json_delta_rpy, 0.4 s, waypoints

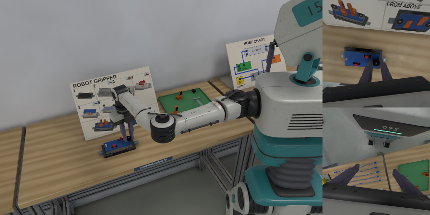R 290 -22 320, 0 0 -100, 0 100 0, 128. L 150 708 50, 0 0 -100, 60 -80 0, 25. Base. Camera -736 478 868, 81 5 -59, 3 -100 -5

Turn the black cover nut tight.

{"right": {"position": {"x": -0.2, "y": -0.1, "z": 0.3}}, "left": {"position": {"x": 0.1, "y": -0.2, "z": -0.1}, "rotation": {"roll": 0.1, "pitch": -0.3, "yaw": -54.3}, "grip": 0.12}}
